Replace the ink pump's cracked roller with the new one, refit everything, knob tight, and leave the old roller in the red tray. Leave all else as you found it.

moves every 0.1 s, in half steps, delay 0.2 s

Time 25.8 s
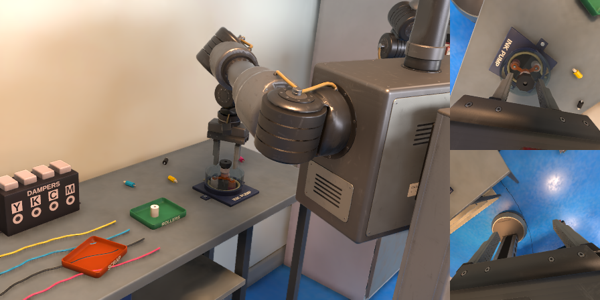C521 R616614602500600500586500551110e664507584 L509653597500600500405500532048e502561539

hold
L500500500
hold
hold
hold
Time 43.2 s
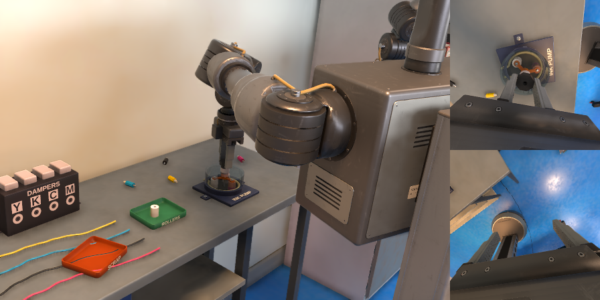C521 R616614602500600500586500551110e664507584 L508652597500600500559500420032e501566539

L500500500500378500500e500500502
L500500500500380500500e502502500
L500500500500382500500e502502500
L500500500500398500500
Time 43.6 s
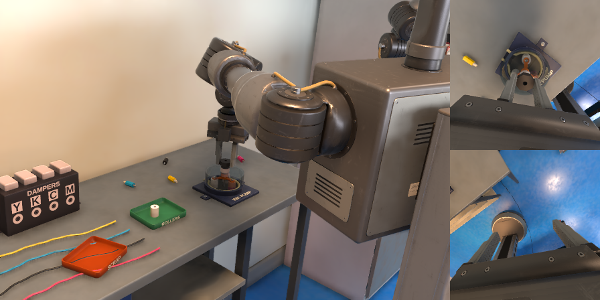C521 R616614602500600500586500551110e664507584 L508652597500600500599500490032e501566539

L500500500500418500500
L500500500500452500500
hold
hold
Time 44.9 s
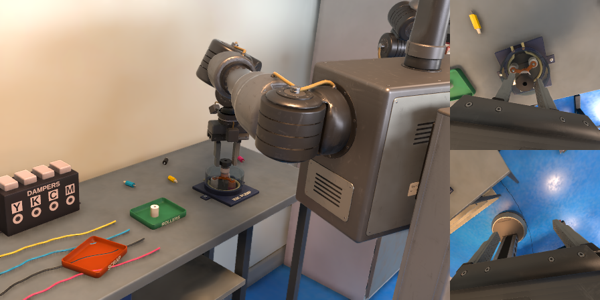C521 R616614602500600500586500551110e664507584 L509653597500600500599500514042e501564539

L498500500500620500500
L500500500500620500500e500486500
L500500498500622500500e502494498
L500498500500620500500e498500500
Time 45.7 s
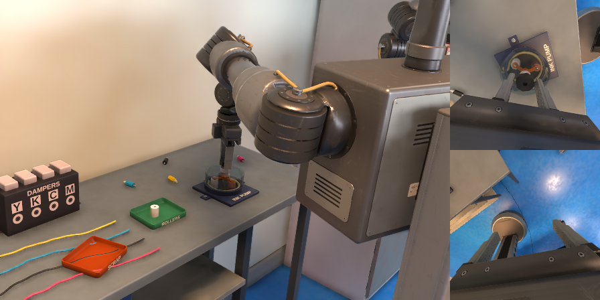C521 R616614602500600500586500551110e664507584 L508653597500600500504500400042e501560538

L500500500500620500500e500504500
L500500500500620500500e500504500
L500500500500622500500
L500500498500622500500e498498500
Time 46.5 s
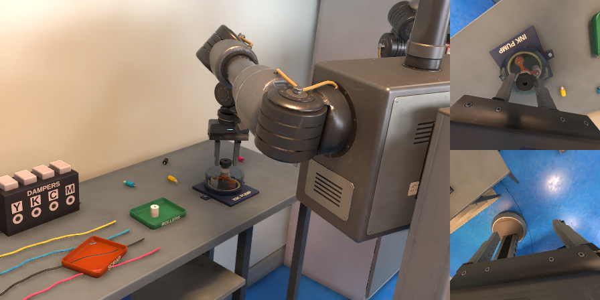C521 R616614602500600500586500551110e664507584 L508652597500600500400500506042e502560539

L500500498500620500500e498500500
L500500498500622500500e498500500
L500500498500622500500e498500500
L498500500500618500500
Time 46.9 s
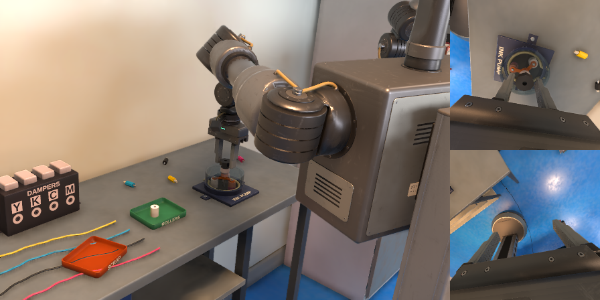C521 R616614602500600500586500551110e664507584 L509652597500600500437500578042e501560538

L500500500500602500500
L500500500500580500500
L500498500500546500500
L500498500500518500500
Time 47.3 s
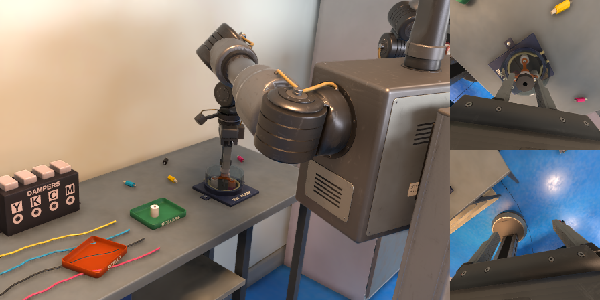C521 R616614602500600500586500551110e664507584 L509653597500600500507500600042e502557538

hold
L500500500500500500484
hold
hold
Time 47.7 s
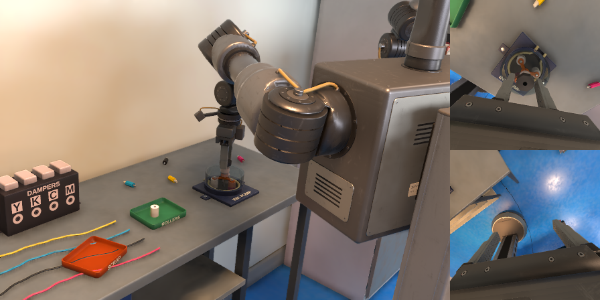C521 R616614602500600500586500551110e664507584 L508652597500600500521500598042e502557538

hold
L500500500500494500500
L500500500500472500493
L500500500500444500504
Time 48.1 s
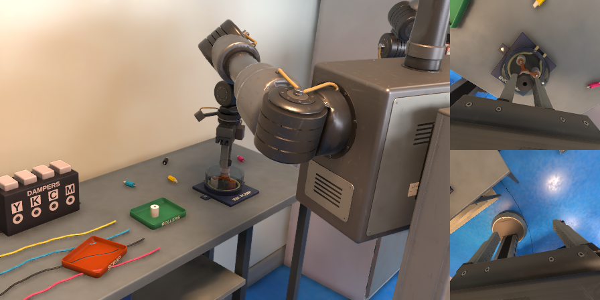C521 R616614602500600500586500551110e664507584 L508652597500600500520500598033e502557538

L500500500500414500500e494528501
L500500500500392500500
L500500500500380500500
L500500500500380500500
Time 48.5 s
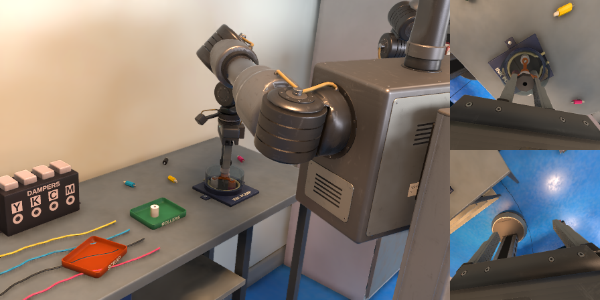C521 R616614602500600500586500551110e664507584 L508652597500600500467500595033e501561539

L500500500500378500500
L500500500500380500500e502514500
L500500500500380500500
L500500500500378500500e502500498
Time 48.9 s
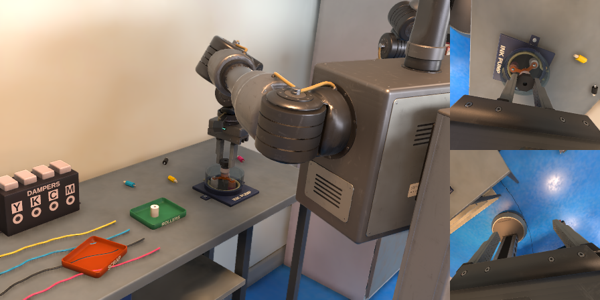C521 R616614602500600500586500551110e664507584 L508652597500600500408500540033e501566539

L500500500500380500500e500496502
L500500502500380500500e500494502
Re500500500 L500500502500380500500
L500500502502380500500e496500499
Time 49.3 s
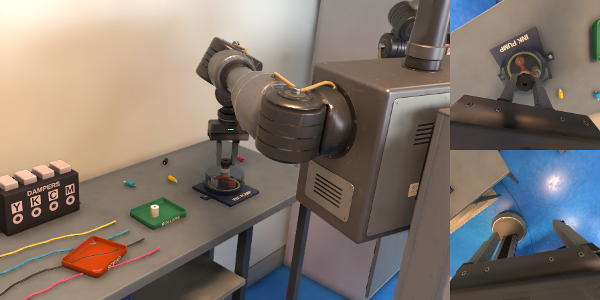C521 R616614602500600500586500551110e664507583 L509652597500600500409500458033e501566539

L500500502502378500500e497498497
L498500500500380500500e498498500
L498500500500378500500e498498498
L498500500500378500500
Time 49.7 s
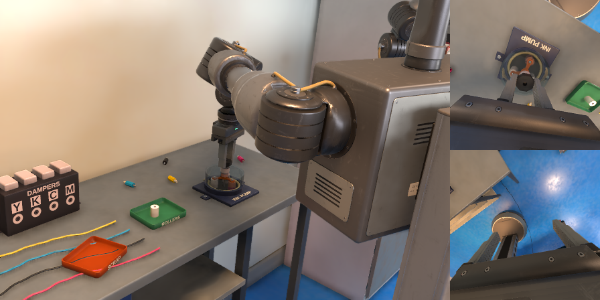C521 R616614602500600500586500551110e664507584 L509652597500600500469500405033e501566539

L498500500500378500500e498500498
L498500500500380500500e498496500
L498500500500380502500e502496502
L498500500500380502500e504502501
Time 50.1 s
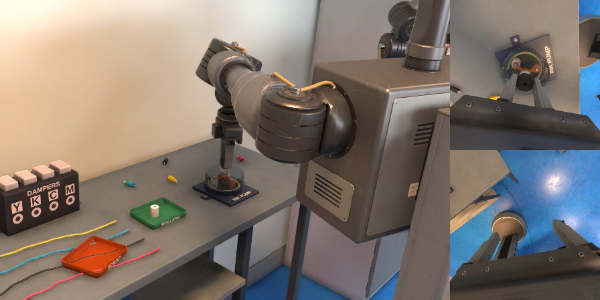C521 R616614602500600500586500551110e664507584 L509652597501600500551500414033e501566539

L498500500500380500500e498502500
L498500500500380500500e498498502
L498500498500380502500e502498498
L500500498500384502500e502500502
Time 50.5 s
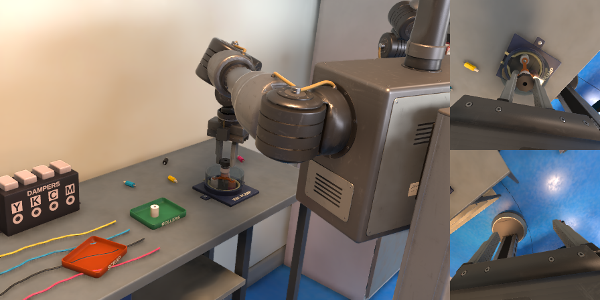C521 R616614602500600500586500551110e664507584 L509652597500600500598500479033e501566539

L500500498500398500500e500502500
Re500500502 L500500498500420500500
L500500498500452500500e502504500
Re503506497
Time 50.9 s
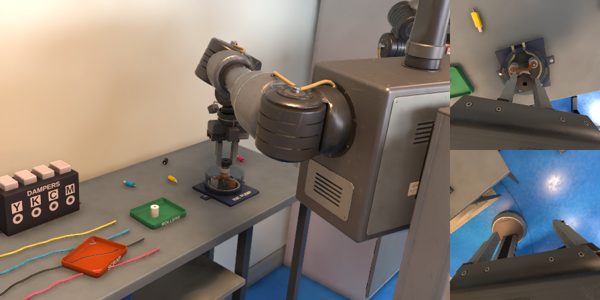C521 R616614602500600500586500551110e664506584 L508652597500600500588500547033e501566539

hold
hold
hold
L500500500500500500500
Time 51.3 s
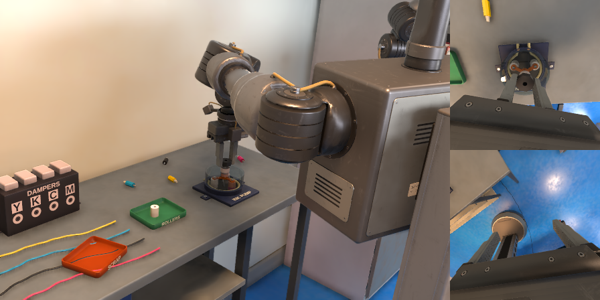C521 R616614602500600500586500551110e664507584 L508652597500600501584499555033e500567538

hold
hold
hold
L500500500500500500510
hold
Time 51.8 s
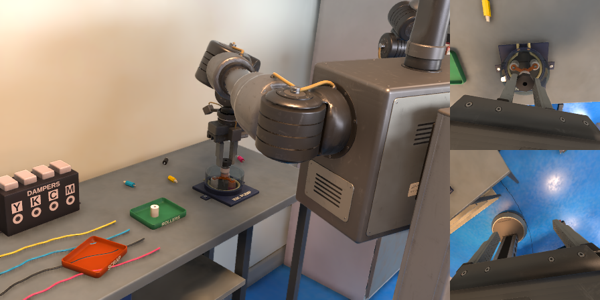C521 R616614602500600500586500551110e664507584 L508652597500600501584499555033e501567538

hold
hold
L500500498500510500500
L500500498500536500500
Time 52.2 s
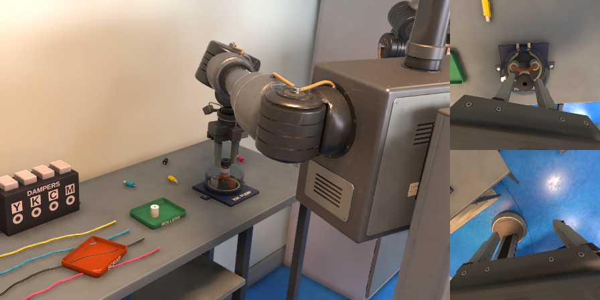C521 R616614602500600500586500551110e664507584 L508652597500600501584499555043e501567539

L500498500500566502500
L498498500500594502500
L500500500500612500500
L500500498498618500500
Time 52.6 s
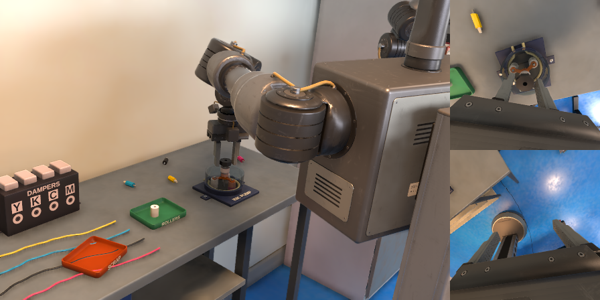C521 R616614602500600500586500551110e664507584 L508652597500600500600500507043e501565539

L500500498498620500500e506468501
L500500500500622500500e506476499
L498498500500620500500e498486500
L500498500500620500500e500502500
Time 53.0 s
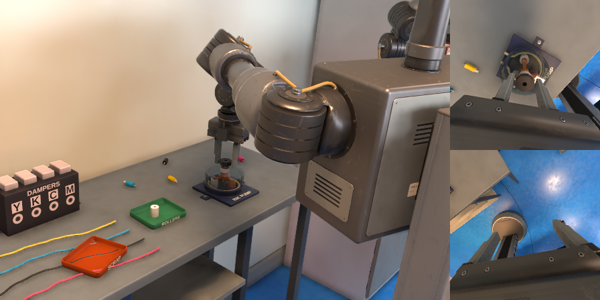C521 R616614602500600500586500551110e664507584 L509652597500600500572500431043e502560539

L498500500500620500500
L500502500500622500500e496498501
L500500498500620500500e498498500
L500500498500620500500e496502499
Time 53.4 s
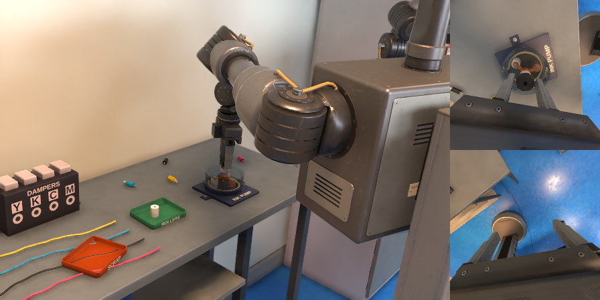C521 R616614602500600500586500551110e664507584 L508652597500600500508500400043e502560539

L500500500500620500500e500500500
L500500500500622500500e500500500
L500498500500620500500e500500500
L500500500500620500500e500502500
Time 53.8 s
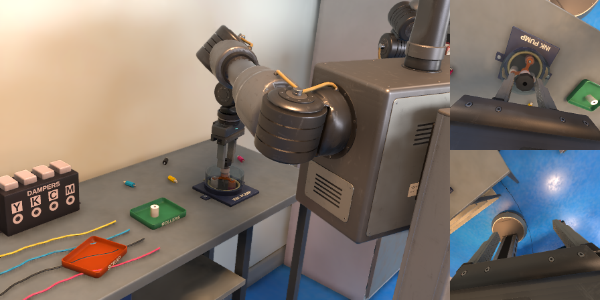C521 R616614602500600500586500551110e664507584 L509652597500600500432500427043e502560539

L500500500500620500500e500498500
L500500498500620500500e498498500
L500498500500622500500e500498500
L500500500500620500500e500502500
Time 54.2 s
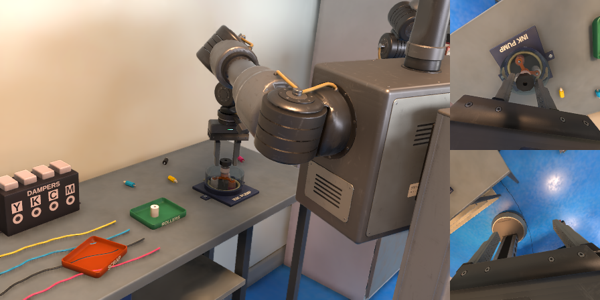C521 R616614602500600500586500551110e664507584 L509652597500600500400500501043e502559538

L500500500500622500500e500502500
L500500500500622500500e498502500
L498500500500622500500e498500500
L498500498500620500500e502500498
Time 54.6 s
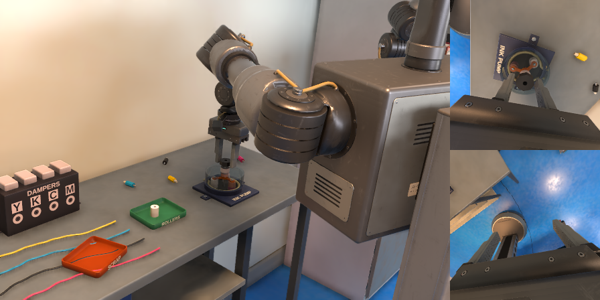C521 R616614602500600500586500551110e664507584 L509652597500600500434500575043e501560538

L500498500500612500500
L500502498500598500500
L500498500500570500500
L500498500500538500500
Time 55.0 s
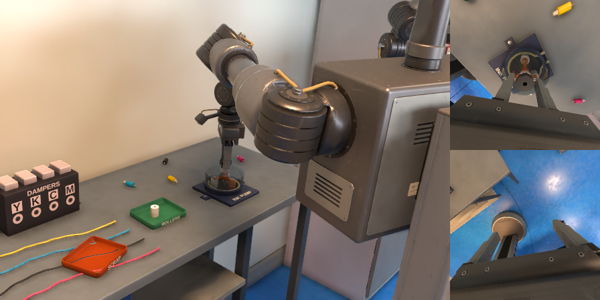C521 R616614602500600500586500551110e664507584 L508652597500600500504500600043e502558538

hold
hold
L500500500500498500484
hold
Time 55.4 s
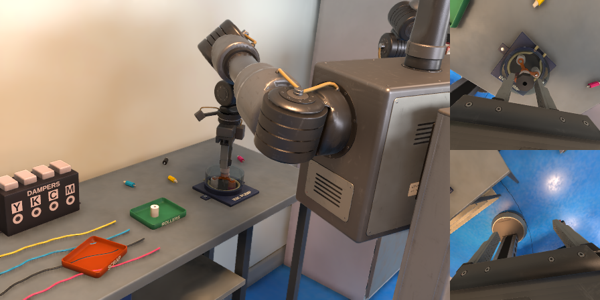C521 R616614602500600500586500551110e664507584 L509652597500600500521500598043e502557538

hold
hold
L500500500500490500500
L500498500500466500493
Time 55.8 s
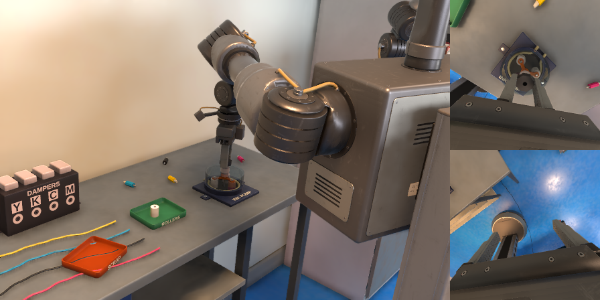C521 R616614602500600500586500551110e664507584 L508652597500600500520500598033e502557538

L500498500500438500504
L500496500500408500500e494528501
L500496500500390500500
L500494500500382500500
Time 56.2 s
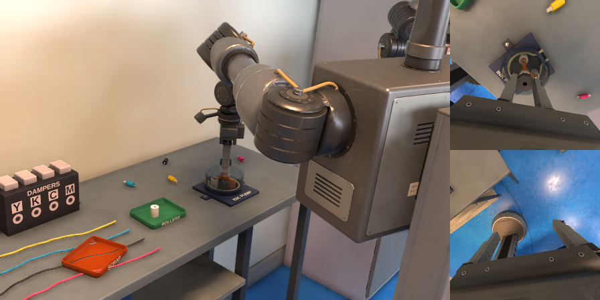C521 R616614602500600500586500551110e664507584 L508652597500600500482500598032e501560538

L500494500500382500500
L500494500500382500500
L500494500500380500500e502502502
L500494500500380500500
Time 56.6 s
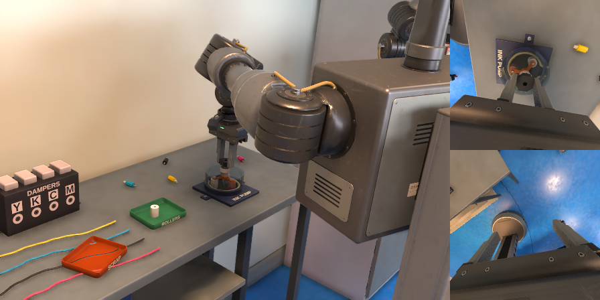C521 R616614602500600500586500551110e664507584 L508652597500600500416500555032e501565539

L500494500500382500500e502496502
L500494500500382500500e502498500
L500494500500382500500e500494502
L500494500502382500500e497494497
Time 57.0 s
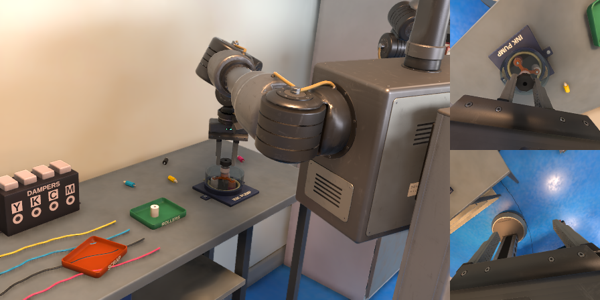C521 R616614602500600500586500551110e664507584 L509652597500600500406500466032e501565539

L500494500502380500500e497494497
L500494500500380500500e502494500
L500494500500382500500
L500494500502382500500e498500500
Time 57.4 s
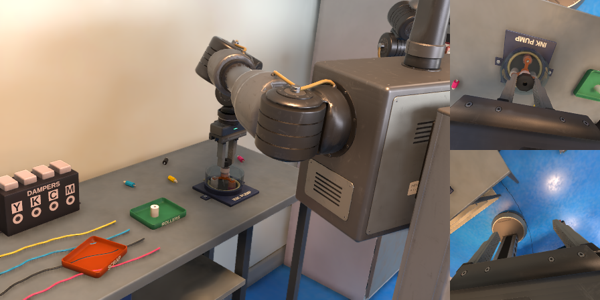C521 R616614602500600500586500551110e664507584 L509652597500600500460500408032e501565539

Re500500500 L498494500502382500500e496494499
L498494500500382500500e498492500
L498494500500382502500e500496502
Re501498496 L498494500500380502500e500494500
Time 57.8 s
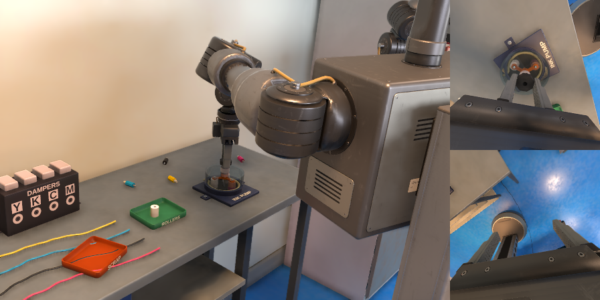C521 R616614602500600500586500551110e664507584 L509652597501600500530500405032e501565539

L498494500500382500500e498496502
L498494500500380500500e498496502
L498494500500388502500e503496503
L500494500500406502500
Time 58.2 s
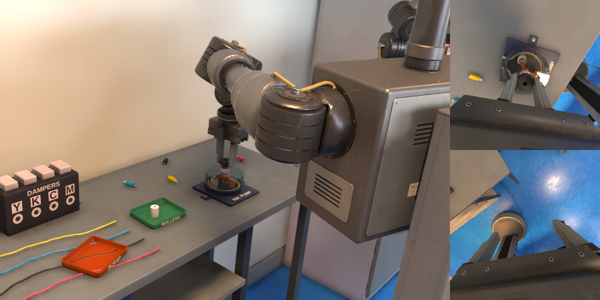C521 R616614602500600500586500551110e664507584 L509652597501600500590500457032e501565539

L500496498500432500500e498494498
L500502498500464500500
hold
hold
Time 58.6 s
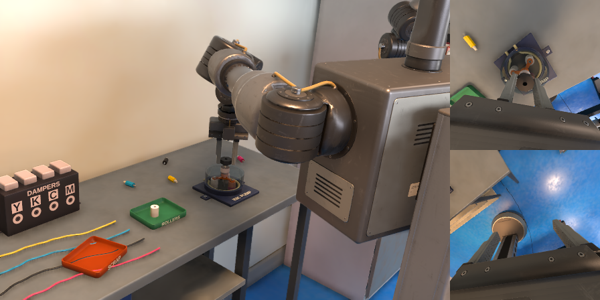C521 R616614602500600500586500551110e664507584 L508651597500600500600500506032e501564539

hold
L500486498
L499474494
L494466470e451460481
L489468438e416450463
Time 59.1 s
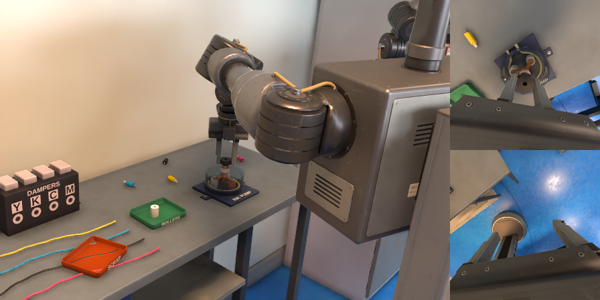C521 R616614602500600500586500551110e664507584 L508650597500600500600500506032e500563538

L483480408e391462447
L481498391e389480439
L481512383e401480437
L482522385e415490440
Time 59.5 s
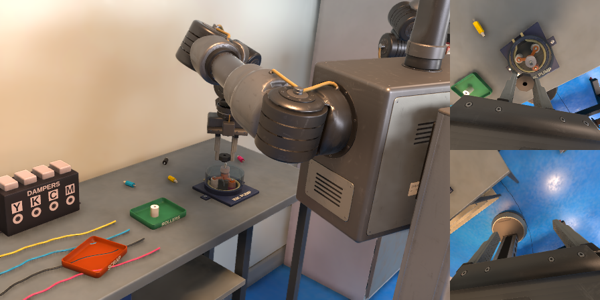C521 R616614602500600500586500551110e664507584 L506645584499600501600501506032e481556529

L486546397e435514453
L488570415e449542464
L492592443e467568481
L494596472
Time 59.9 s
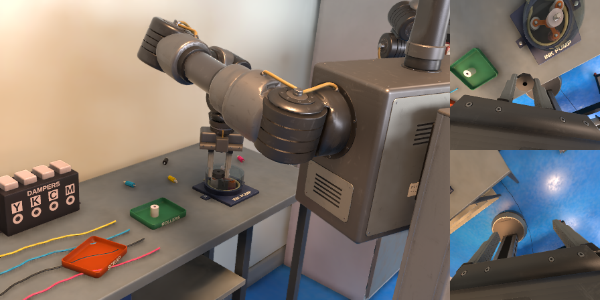C521 R616614602500600500586500551110e664507584 L503652563500600500600500506032e467558519

L498582489
L500558498
L502530500
L500516498500500500517
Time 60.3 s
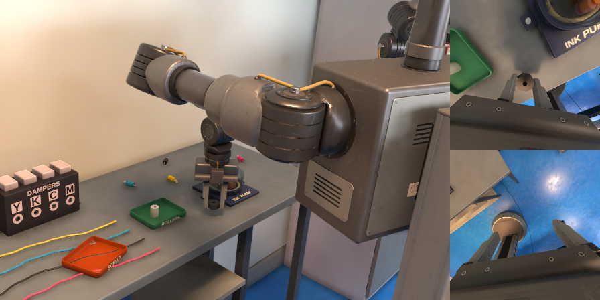C521 R616614602500600500586500551110e664507584 L502670557500600500600500506032e466570519

L500506500
hold
hold
hold
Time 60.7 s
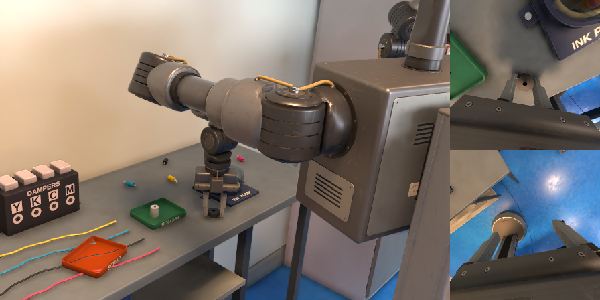C521 R616614602500600500586500551110e664507584 L502672557500600500600500506044e466572519

hold
L500494500
L500488500
L500476500
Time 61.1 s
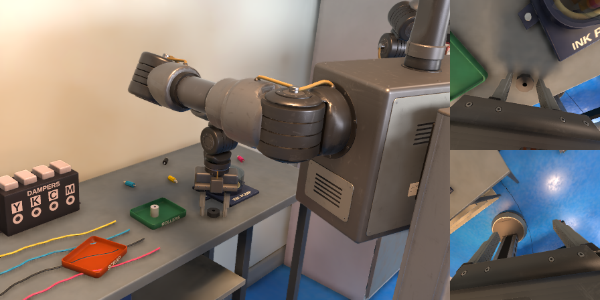C521 R616614602500600500586500551110e664507584 L502672557500600500600500506049e466572519

L500464500
L501436504
L503412515500500500493
L505404540e514432509
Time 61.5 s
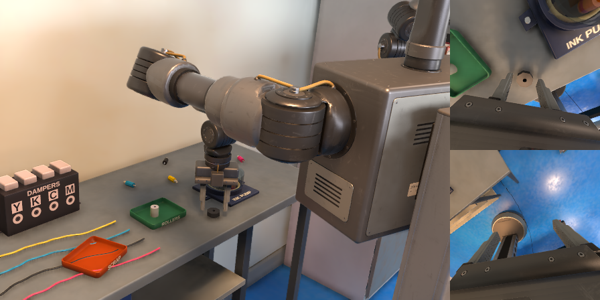C521 R616614602500600500586500551110e664507584 L502665557500600500600500506049e466567518

L511416564e539438527
L515442589e562460544
L518466604e576484554
L518484613e589500559
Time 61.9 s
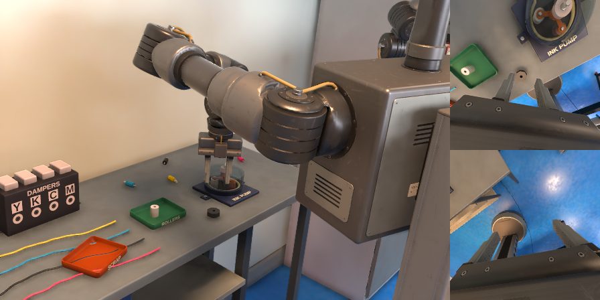C521 R616614602500600500586500551110e664507584 L504648569500600500600500506042e472555523

L517492610500500500496e602508559
L517506600e608522557
L514522583e600534549
L509544551
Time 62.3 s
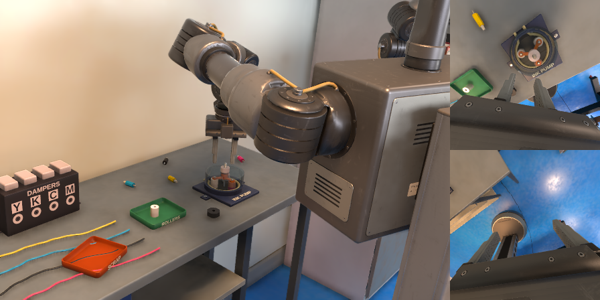C521 R616614602500600500586500551110e664507584 L507646591501600499600499506038e492557535

L502556521
L498550502
L496532499
L498514500502500500500
